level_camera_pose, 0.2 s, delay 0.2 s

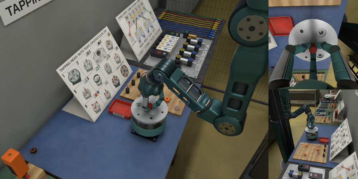R 61 709 670, 0 100 0, 56 0 -83, 17, tips 0 -17 152, 14 8 152, -16 9 152. Base. Camera 846, 0 68 73, 100 1 0
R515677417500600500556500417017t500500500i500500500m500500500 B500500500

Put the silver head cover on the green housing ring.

R515679417500600500554500416002t499523487i471486480m530481478
